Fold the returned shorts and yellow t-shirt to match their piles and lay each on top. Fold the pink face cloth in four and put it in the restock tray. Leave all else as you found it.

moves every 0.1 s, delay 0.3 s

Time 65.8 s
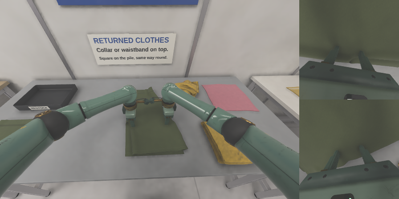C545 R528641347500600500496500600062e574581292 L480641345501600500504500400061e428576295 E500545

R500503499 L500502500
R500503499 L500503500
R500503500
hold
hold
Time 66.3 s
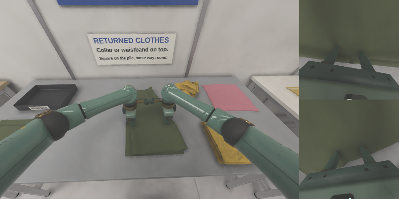C545 R528642347500600501496499600062e574582292 L480641345501600500504500400061e428576295 E500545

hold
R500503499500500500490 L500503499500500500490
R500503499500500500490 L500503499500500500490
R500503500500500500490 L500503500500500500490
R500503500499500500490 L500503500500500501490
R501503500499500500490 L500503500500500501490
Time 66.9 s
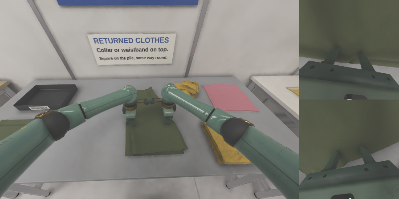C545 R528642347500600500496500600061e574582292 L480641345501600501504501400057e428576295 E500545

R501503500500500500490 L500503499500500500490
R501503499500500500490 L500503499499500500490
R501503499500500500490 L500503500499500500490
R500504499500500500490 L500503500500500500490
R500504500500501500490 L500503499500500500490
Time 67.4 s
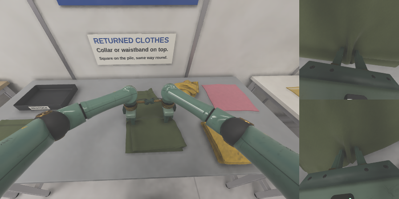C545 R528642348500600500495500600033e574582292 L480641345500600501504501400032e428576295 E500545

R500503500499501500490 L499503499500500500490
R501503499499500500492 L499503500500500500492
R501504499500500500492 L500504500500500500493
R501504500500500500495 L500504500500500500493
R501503500500500500495 L499504500500500500494
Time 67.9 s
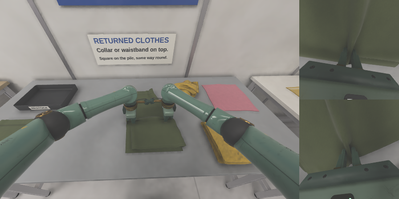C545 R528642348500600500496500600015e574582292 L480641345500600501504501400014e428576295 E500545

L499504500500500500494
R501504499
R501504499499500499500 L499503500
hold
hold
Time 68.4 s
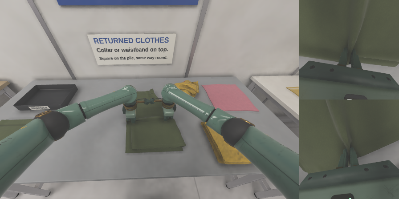C545 R528642348499600501496499600008e574582292 L480641345501600501504501400012e428576295 E500545

hold
R501503500
hold
hold
R501504499 L500503500
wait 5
R501499500 L499499500
R501493500 L499494500
R501486500 L500489500500500501500
R500480499 L500484500499500501495
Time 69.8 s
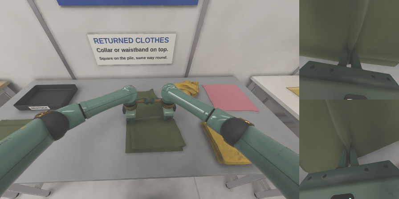C545 R528642347500600500495500600008e574582292 L480640345501600501504501400012e428576295 E500545

R500477499 L500480500499500500495
R500477499 L500478500500500500495
R500477500 L500478500
R500477500 L500478500
R500477500501500500500 L500478500501500500500
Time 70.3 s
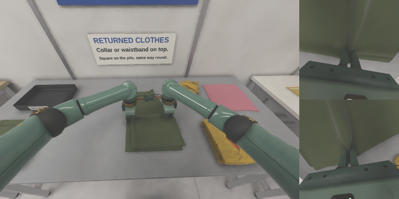C545 R528635347500600500496500600008e576579293 L480634345500600500504500400009e426573296 E500545

R500477500503500500500 L500478501503499501500
R500476501505500501500 L500477502505500501500
R501476503506500501500 L500477502506500500500
R500477504507500500500 L500477503507500500500
R500477504507500500500 L500477504507500500500
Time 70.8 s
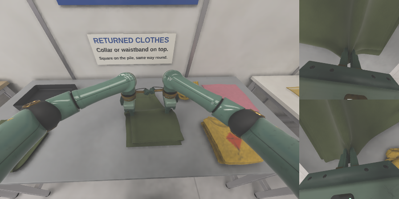C545 R528623347500600502496498600008e579574295 L480623345499600502505502400009e424567298 E500545

R500476504507500500500 L500476505507500500500
R500476505507500500500 L500476505507500501500
R500476506507500500500 L500475506507500501500
R500477505507500501500 L500476506507500500500
R500476506507500501500 L500476506507500500500
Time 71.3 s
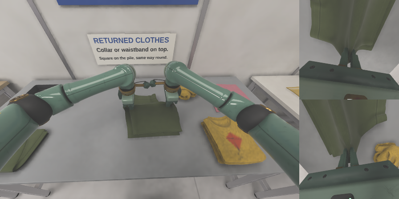C545 R528610349499599514496486599008e583570296 L480611347499599514505515401009e420561299 E500545

R500476506507500500500 L500476506507500501500
R500477507507500500500 L501477506507500501500
R500478507508500500500 L500478507507500500500
R500478507507500500500 L500478507507501500500
R500478507507500500500 L500477508507501500500
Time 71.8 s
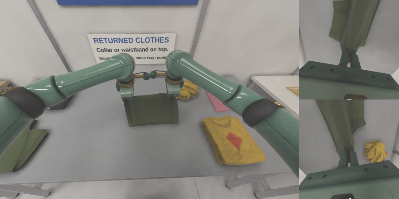C545 R528598353499596527496473596008e585565297 L480598350498596527504527404009e419555300 E500545

R500478508507500501500 L500478509507500501500
R500479510507501501500 L500479510507500501500
R500479511507501500500e496496502 L500479511507500500500
R499479511507500500500 L499479512507500500500
R499479512507500500500 L499479513507501500500
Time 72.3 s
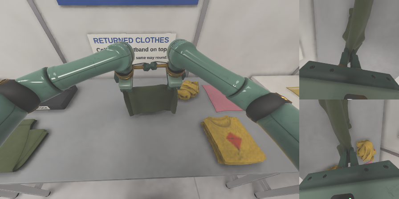C545 R528587357498592539496461592007e586560298 L480587355498592538504538408009e418550300 E500545

R499479514508500500500 L500479514508501500500
R499480515508500500500 L500480515507500500500
R499480515507500500500 L499480516507500501500
R500480515507501500500 L499480517507500501500
R500480516507501501500 L499480517507501500500
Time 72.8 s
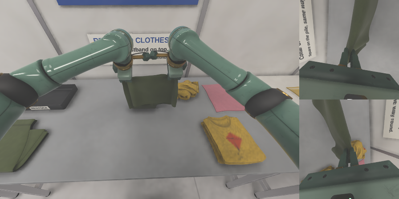C545 R528576364498587549497451587007e584557300 L480576362498587550503550413009e419546301 E500545

R499481516507500501500 L500481517507501500500
R499482516507500500500 L500482516507500500500
R499485513506500500500 L500485513506500500500
R500489509504500500500 L499489510505500500500
R500494504 L499493505
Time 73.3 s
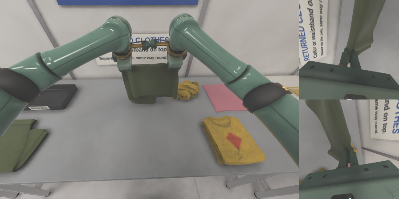C545 R528566373498580560498440580007e581553301 L480566371498580560502560420009e422543302 E500545

R500497501
R500498500501500500500
hold
R500499499
hold
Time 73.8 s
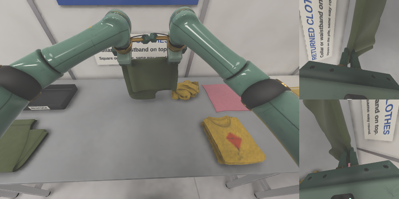C545 R528562377498577563498437577007e580552302 L479562375498577564502564423009e423542302 E500545

hold
hold
hold
hold
hold
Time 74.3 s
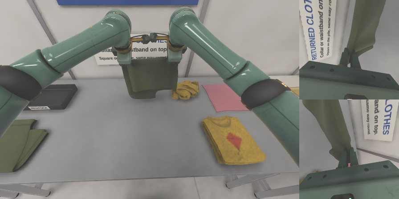C545 R528562377498577564498436577007e580552302 L479562375498577564502564423009e422542302 E500545

hold
hold
hold
hold
hold
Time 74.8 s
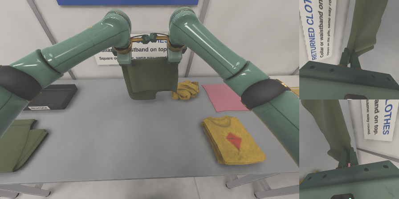C545 R528562377498577564498436577007e580552302 L479562375498577564502564423009e422542302 E500545

hold
hold
hold
hold
hold
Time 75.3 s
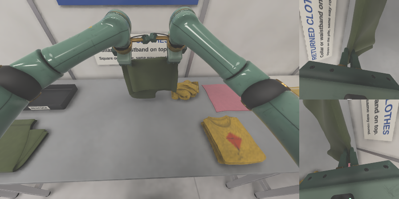C545 R528562377498577564498436577007e580552302 L479562375498577564502564423009e422542302 E500545

hold
hold
hold
hold
hold
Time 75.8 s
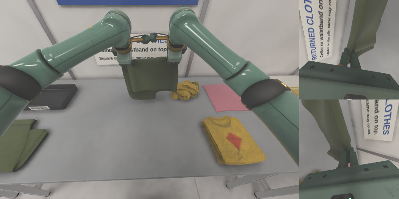C545 R528562377498577564498436577007e580552302 L479562375498577564502564423009e422542302 E500545

hold
hold
hold
hold
hold
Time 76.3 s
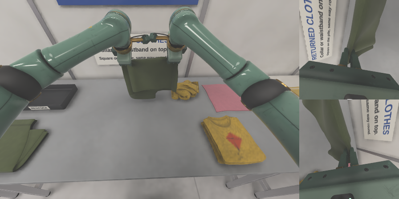C545 R528562377498577564498436577007e580552302 L479562375498577564502564423009e422542302 E500545

hold
hold
hold
hold
hold
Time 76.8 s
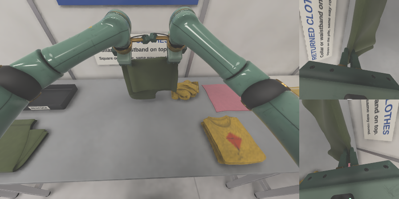C545 R528562377498577564498436577007e580552302 L479562375498577564502564423009e422542302 E500545

hold
hold
hold
hold
B500502500
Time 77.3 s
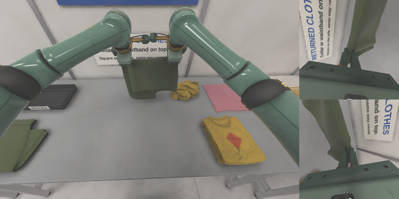C545 R528562377498577564498436577007e580552302 L479562375498577564502564423009e422542302 E500545

B499505500
B498509500
B497514500
L499499499 B496518500
B495522500
B494526500
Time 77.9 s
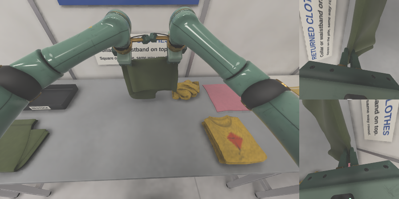C545 R528562377498577564498436577007e579552302 L479562375498577564502564423009e422542302 E500545

B494531500
B493534500
B492538500
B491541500
B490545499
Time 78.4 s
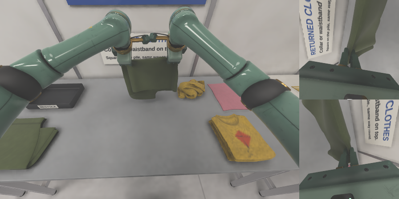C545 R528562377498577564498436577007e579552302 L479562375498577564502564423009e422542302 E500545

B490548499
B490550500
B489552500
B488555500
B488557500
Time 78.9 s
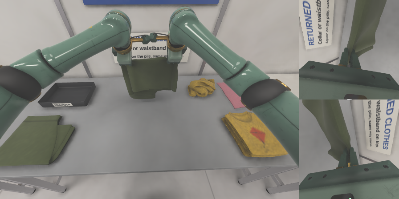C545 R528562377498577564498436577007e579552302 L479562375498577564502564423009e422542302 E500545

B487558500
B487559500
B487560500
B487561499
B487562499
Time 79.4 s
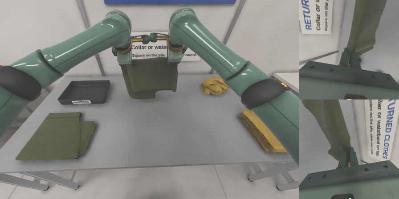C545 R528562377498577564498436577007e580552302 L479562375498577564502564423009e423542302 E500545

B487562500
B487561500
B487560500
B487559500
B488558500
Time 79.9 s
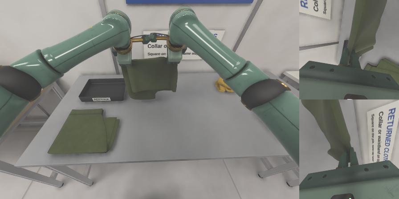C545 R528562377498577564498436577007e580552302 L479562375498577564502564423009e423542302 E500545

B488557500
B488555500
B489553499
B490550499
B490547500
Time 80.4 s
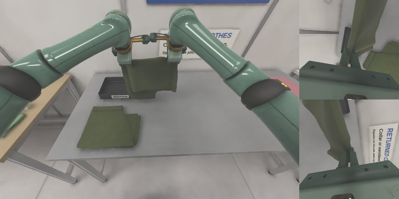C545 R528562377498577564498436577007e580552302 L479562375498577564502564423009e423542302 E500545

B490544500
B491541500
B492538500
B493534500
B494530500
